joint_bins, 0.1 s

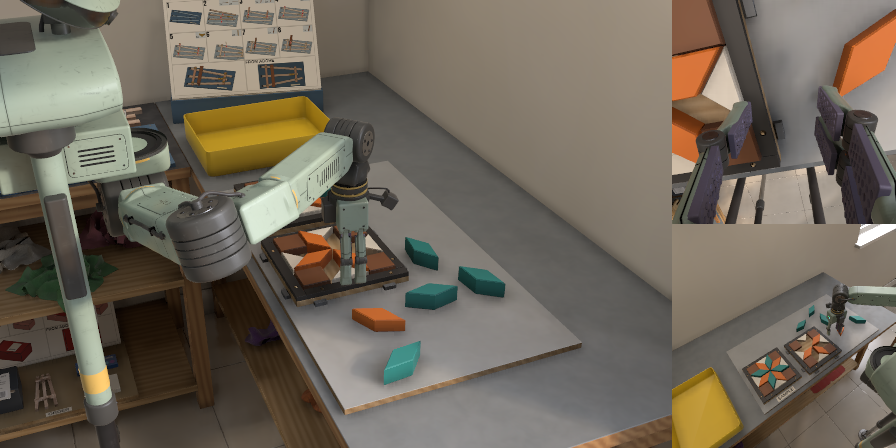R joints 86 105 -79 128 -72 89 54, 571 -126 94, 0 0 -100, -20 -98 0, 52. Torso joints 618. Base. Camera 108 -1287 886, 31 81 -49, 93 -36 -1

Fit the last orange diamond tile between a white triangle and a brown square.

132 127 125 121 125 128 124 111 128 128 128 128
